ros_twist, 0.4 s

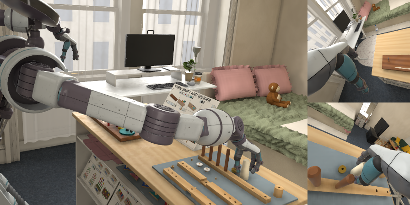R 888 -527 55, 0 0 -100, 96 -29 0, 48, tips 21 24 154, 33 92 155, 9 92 155. L 454 576 382, 0 0 -100, -82 -57 0, 119, tips 21 14 152, 30 -130 154, 6 -130 154. Base. Camera -233 -1396 755, 54 79 -29, 84 -54 7

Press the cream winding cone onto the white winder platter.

right_twist: {linear: {x: 0.000, y: -0.001, z: -0.001}, angular: {x: 0.00, y: 0.00, z: 0.00}}
right_gripper: {position: 0.037}
right_thumb: {thumb_x: -0.002, thumb_y: 0.019, thumb_z: 0.000}
right_index: {index_x: 0.000, index_y: -0.011, index_z: 0.000}
right_middle: {middle_x: 0.000, middle_y: -0.011, middle_z: 0.000}
left_twist: {linear: {x: 0.000, y: 0.000, z: 0.000}, angular: {x: 0.00, y: 0.00, z: 0.00}}
left_gripper: {position: 0.119}
left_thumb: {thumb_x: 0.000, thumb_y: 0.000, thumb_z: 0.000}
left_index: {index_x: 0.000, index_y: 0.000, index_z: 0.000}
left_middle: {middle_x: 0.000, middle_y: 0.000, middle_z: 0.000}
cmd_vel: {linear: {x: 0.000, y: 0.000}, angular: {z: 0.000}}
